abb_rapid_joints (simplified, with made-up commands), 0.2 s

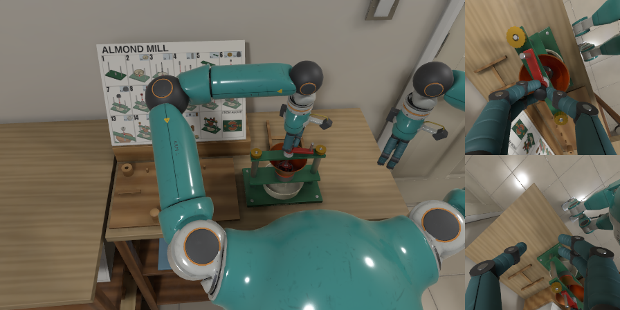R joints 129 99 -63 132 125 -102 -76, 333 -261 223, 0 0 -100, -80 59 0, 50, tips 0 -34 145, 12 33 146, -12 33 147. L joints 135 44 -71 107 -71 94 -115, 402 -20 199, 7 -2 -100, -86 50 -7, 6, tips 0 12 144, 12 -11 145, -12 -12 145. Torso joints 368. Base. Camera -191 207 890, 63 -8 -77, -9 -100 2
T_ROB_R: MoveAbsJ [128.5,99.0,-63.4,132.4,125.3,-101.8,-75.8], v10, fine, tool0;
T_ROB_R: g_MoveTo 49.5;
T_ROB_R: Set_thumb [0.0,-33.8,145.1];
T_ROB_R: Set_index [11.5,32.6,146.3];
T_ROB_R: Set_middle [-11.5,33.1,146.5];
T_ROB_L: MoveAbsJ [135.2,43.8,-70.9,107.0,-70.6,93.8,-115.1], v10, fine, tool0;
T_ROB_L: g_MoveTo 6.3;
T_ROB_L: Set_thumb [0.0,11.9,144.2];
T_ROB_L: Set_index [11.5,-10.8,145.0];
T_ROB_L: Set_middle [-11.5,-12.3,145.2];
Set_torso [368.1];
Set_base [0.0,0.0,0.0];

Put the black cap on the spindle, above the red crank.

T_ROB_R: g_MoveTo 49.9;
T_ROB_R: Set_thumb [0.0,-34.1,144.9];
T_ROB_R: Set_index [11.5,33.0,146.2];
T_ROB_R: Set_middle [-11.5,33.2,146.4];
T_ROB_L: MoveAbsJ [135.8,43.8,-70.3,106.1,-69.8,94.8,-115.6], v50, fine, tool0;
T_ROB_L: g_MoveTo 0.0;
T_ROB_L: Set_thumb [0.0,-11.9,131.2];
T_ROB_L: Set_index [11.5,7.1,137.0];
T_ROB_L: Set_middle [-11.5,6.4,136.8];
Set_base [0.1,0.0,0.0];
